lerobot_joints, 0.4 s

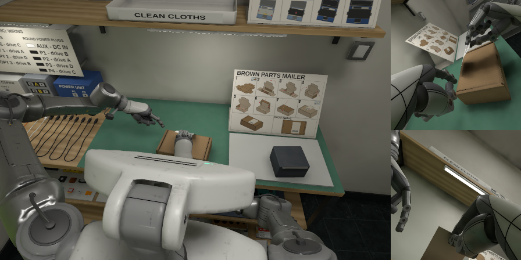R joints 42 15 -74 96 -66 -83 97, 614 75 984, 95 5 -31, 31 -4 95, 0, tips 19 49 132, 18 58 135, 7 48 68, -11 46 60. L joints 89 69 -114 84 -15 37 94, 670 246 953, 5 -13 -99, -35 93 -13, 0, tips 27 -85 102, 31 -118 131, 5 -43 71, -10 -41 63. Torso joints 695. Base. Camera -44 -56 1661, 71 9 -70, 12 -99 0
{"right_j1.pos": 42.0, "right_j2.pos": 15.1, "right_j3.pos": -74.2, "right_j4.pos": 95.6, "right_j5.pos": -66.1, "right_j6.pos": -83.1, "right_j7.pos": 96.6, "right_grip.pos": 0, "right_thumb_x.pos": 18.6, "right_thumb_y.pos": 49.2, "right_thumb_z.pos": 131.5, "right_index_x.pos": 18.0, "right_index_y.pos": 58.3, "right_index_z.pos": 134.5, "right_middle_x.pos": 7.0, "right_middle_y.pos": 48.4, "right_middle_z.pos": 68.0, "right_ring_x.pos": -10.9, "right_ring_y.pos": 46.2, "right_ring_z.pos": 60.0, "left_j1.pos": 88.5, "left_j2.pos": 69.0, "left_j3.pos": -113.5, "left_j4.pos": 84.5, "left_j5.pos": -14.5, "left_j6.pos": 36.6, "left_j7.pos": 93.6, "left_grip.pos": 0, "left_thumb_x.pos": 27.2, "left_thumb_y.pos": -85.4, "left_thumb_z.pos": 102.1, "left_index_x.pos": 31.2, "left_index_y.pos": -118.3, "left_index_z.pos": 131.1, "left_middle_x.pos": 5.3, "left_middle_y.pos": -43.5, "left_middle_z.pos": 70.5, "left_ring_x.pos": -10.3, "left_ring_y.pos": -40.6, "left_ring_z.pos": 63.5, "t1.pos": 695.1, "forward.pos": 0.0, "left.pos": 0.0, "turn_left.pos": 0.0}

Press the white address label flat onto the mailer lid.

{"right_j1.pos": 38.9, "right_j2.pos": 13.4, "right_j3.pos": -72.5, "right_j4.pos": 99.5, "right_j5.pos": -58.6, "right_j6.pos": -83.6, "right_j7.pos": 91.7, "right_grip.pos": 0, "right_thumb_x.pos": 18.6, "right_thumb_y.pos": 78.8, "right_thumb_z.pos": 115.4, "right_index_x.pos": 27.0, "right_index_y.pos": 16.4, "right_index_z.pos": 104.6, "right_middle_x.pos": 7.0, "right_middle_y.pos": 48.3, "right_middle_z.pos": 67.8, "right_ring_x.pos": -10.8, "right_ring_y.pos": 45.4, "right_ring_z.pos": 60.6, "left_j1.pos": 89.8, "left_j2.pos": 67.3, "left_j3.pos": -113.9, "left_j4.pos": 86.2, "left_j5.pos": -15.2, "left_j6.pos": 33.8, "left_j7.pos": 96.2, "left_grip.pos": 0, "left_thumb_x.pos": 27.6, "left_thumb_y.pos": -85.6, "left_thumb_z.pos": 102.1, "left_index_x.pos": 31.2, "left_index_y.pos": -118.2, "left_index_z.pos": 131.2, "left_middle_x.pos": 5.4, "left_middle_y.pos": -43.4, "left_middle_z.pos": 69.5, "left_ring_x.pos": -10.3, "left_ring_y.pos": -40.6, "left_ring_z.pos": 63.4, "t1.pos": 695.0, "forward.pos": 0.0, "left.pos": 0.0, "turn_left.pos": 0.0}
